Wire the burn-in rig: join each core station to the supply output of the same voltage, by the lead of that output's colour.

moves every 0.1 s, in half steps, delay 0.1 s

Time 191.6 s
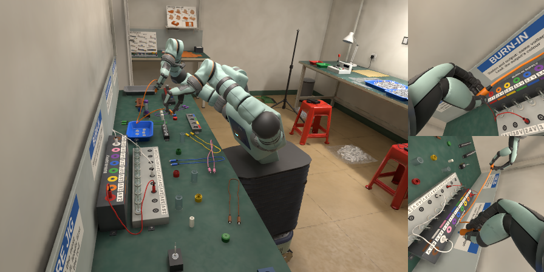C526 R450593547450586494511500401003t513528604i520543606m505546605e468600625 L475594478473596489583529548007t513471604i520451605m506451605e559590444

B504566516
B504564515
B504561515
B504558514
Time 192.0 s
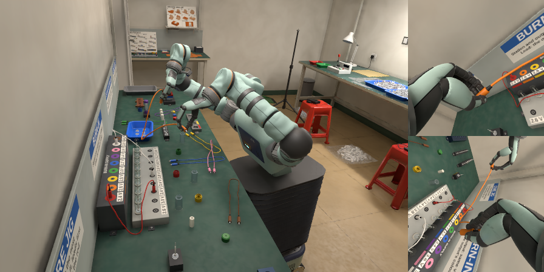C526 R461593513450586492516500401003t513528604i520543606m505546605e475600592 L489595445473596487580529552007t513471604i520451605m506451605e575590416

Lt500486495m499506498 B504555513
B503552512
B503549512
B503546511
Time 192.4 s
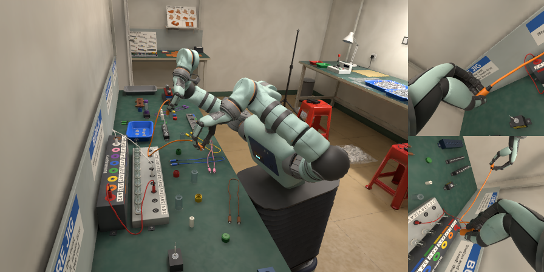C526 R472593485451586490520500402003t513528604i520543606m505546605e482600565 L502595418474596486578529555007t512471604i520451605m505450605e588590393

B503542510
B503538509
B502534508
B502529507
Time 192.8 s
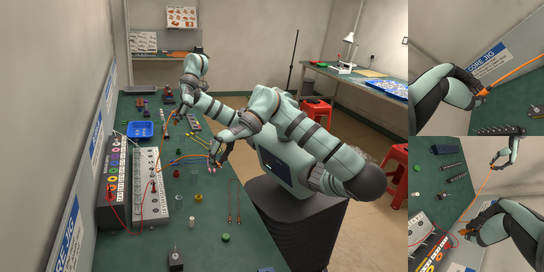C526 R480593464451586489523500403003t513528604i520543606m505546605e488600546 L512595398474596486576529557007t512471604i520451605m505450605e599590377

B502525506
B501521505
B501516504
B501512503
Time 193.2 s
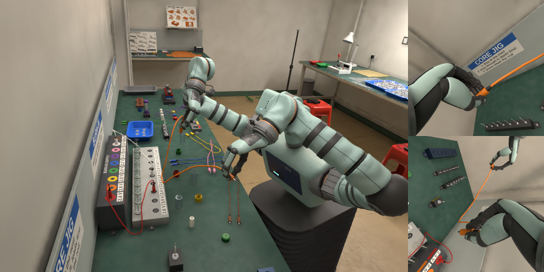C526 R486593452451586488524500403003t513528604i520543606m505546605e492600535 L519595386475596485576529559007t512471604i520451605m505450605e605590368

B501508502
hold
hold
hold
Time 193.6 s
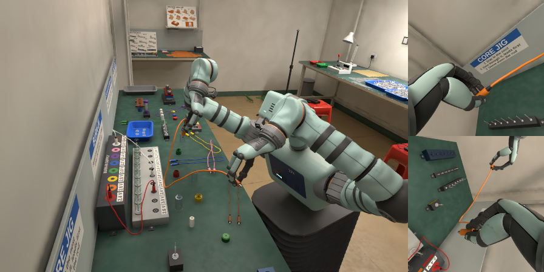C526 R487593449451586487525500403003t513528604i520543606m505546605e492600533 L521595383475596485575529559007t512471604i520451605m505450605e606590366

L501496504
hold
Lt502486495m500507497
hold
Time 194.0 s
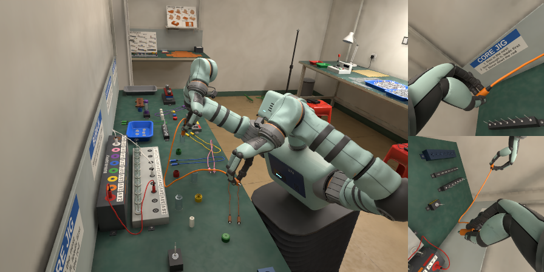C526 R487593449451586487525500403003t513528604i520543606m505546605e492600533 L520594384475596485575529559007t512471604i520451605m505450605e606590366

hold
hold
R490506503 L494498503499500504500
R473518503500502498500 L483498504499500510500
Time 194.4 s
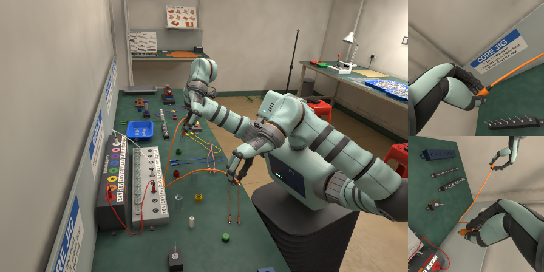C526 R486594449451586487525500403003t513528604i520543606m505546605e492600533 L520594384473595485575530559007t512471604i520451605m505451605e606590366

R449536506499504496500 L467500506498500518500
R429550507499504496500 L455502508497500526500
R416558507498506498500 L446504509494500530500
R414560509498506498500 L444504509494500531500
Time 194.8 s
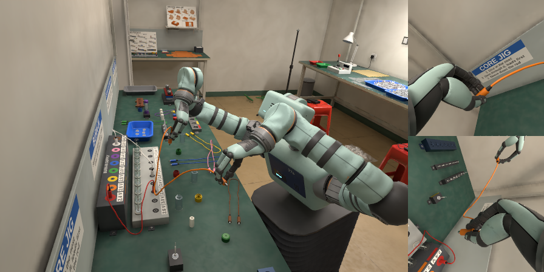C526 R471605450454588488522498402003t513528604i520543606m505546605e489609535 L509595385458589482568544558007t512471604i520451605m505451605e601593365

R414560509499506496500 L446504509496500532500
R414560507499506496500 L446504509496502532500
R417562505499506496500 L445504507496502532500
R414562507498506498500 L445504507494500531500
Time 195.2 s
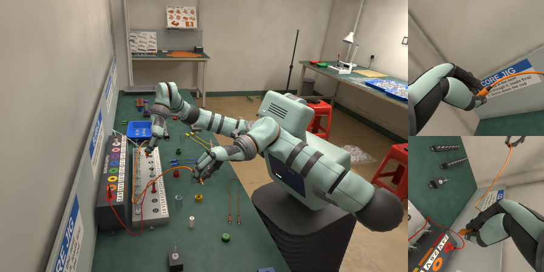C526 R451619452457590489517496402003t513528604i520543606m505546605e486619536 L496596387438576480556561556007t512471604i520451605m505451605e594597365

R414562507498506498500 L445504507494500531500
R416560507499506496500 L444506509496500532500
R423558506 L445506507496500534500
R431556505500504498500 L445504507494500533500e454530510
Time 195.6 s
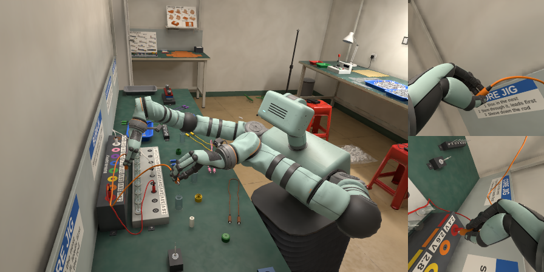C526 R432634453459591490514495401003t513528604i520543606m505546605e485627532 L482598388422558477540574554007t512471604i520451605m505451605e585604366

R453548502m499491495 L447504505494500531500
R476540501500502500500 L451504506496500528500
R492526501 L465502506497500522500
R500514500 L479500503498500514500
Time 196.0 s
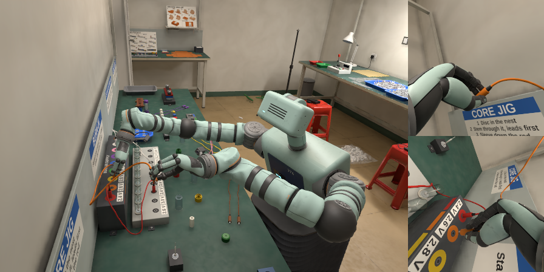C526 R424644454461591491512495401003t513528604i520543606m504546605e484631529 L471599389412541475524582551007t512471604i520451605m505451605e576609369

R504502501 L492498501499500508500
Lt503486495m499507496
L504496501
hold
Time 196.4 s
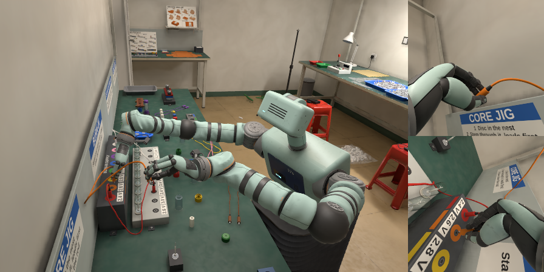C526 R425645454460591490512495401003t513528604i520543606m504546605e484632529 L469599389411538475521583551007t513471604i520451605m505451605e575611370

hold
hold
R504496499 L504496499
L504496497
hold
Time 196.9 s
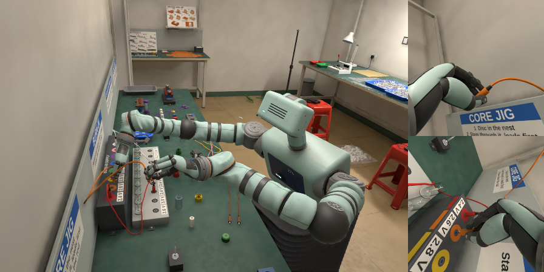C526 R425645453460591490512495401003t513528604i520543606m504546605e484632529 L469598389411538475521583551007t513471604i520451605m504451604e575611369

hold
hold
R498500498497502496500
R492502497495502489500
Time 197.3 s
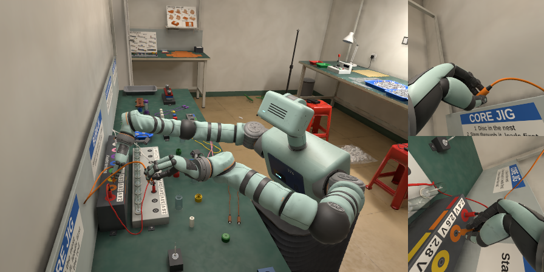C526 R424645453462592490511494401003t513528604i520543606m504546605e484632528 L469598389411538475521583551007t513471604i520451605m504451604e575611369

R488504496494500483500t500514495
R489506495492500481500
R491510495494500485500 Lt501486495m500506498
R496508498497500492500
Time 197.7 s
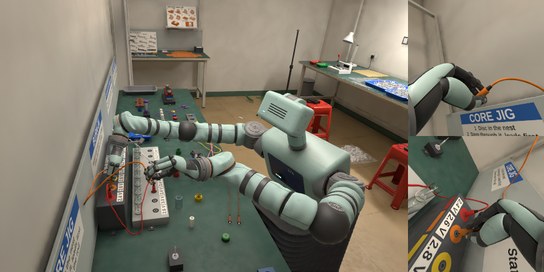C526 R421647452474595485510488401003t512528604i520543606m504546605e484631521 L469599389411538475522583551007t513471604i520451605m505451605e575611369

R502506500
R504504502
R504502501
hold
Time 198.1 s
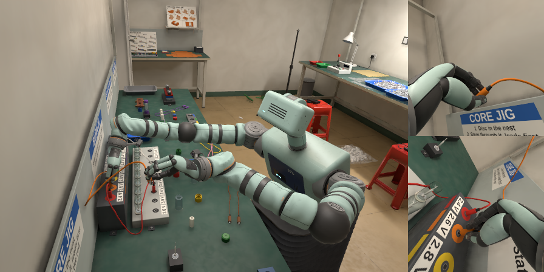C526 R421649452475596485510487401003t512528604i520543606m504546605e485631520 L469598389411538475521583551007t512471604i520451605m505451605e575611369

hold
R498500498503500492500t501516494i499496498m501491495
R498502498508500487500t501517494m501490495
R507502495514500498500
